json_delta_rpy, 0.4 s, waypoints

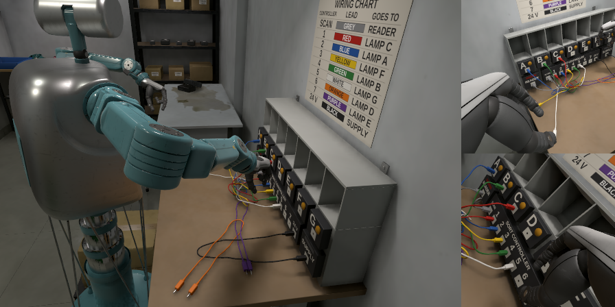R 399 -413 198, 21 1 -98, 97 10 21, 18, tips 15 23 124, 15 69 125, 6 44 74. L 360 197 289, -23 -46 -86, -83 56 -8, 16, tips 15 -25 124, 16 -68 125, 6 -43 74. Base. Camera -150 -930 692, 57 69 -46, 78 -62 3

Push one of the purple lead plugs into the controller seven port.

{"right": {"position": {"x": -35.8, "y": -74.2, "z": -59.3}, "rotation": {"roll": -19.5, "pitch": 2.3, "yaw": -21.4}, "grip": 0.14, "thumb": {"thumb_x": 0.5, "thumb_y": 2.8, "thumb_z": 0.2}, "index": {"index_x": 0.1, "index_y": -1.8, "index_z": -0.3}, "middle": {"middle_x": 0.0, "middle_y": -0.1, "middle_z": 0.6}}, "left": {"position": {"x": 0.1, "y": 0.1, "z": -0.2}, "thumb": {"thumb_x": -0.1, "thumb_y": 0.2, "thumb_z": 0.0}, "index": {"index_x": -0.1, "index_y": 0.2, "index_z": -0.1}, "middle": {"middle_x": 0.0, "middle_y": -0.1, "middle_z": -0.2}}}
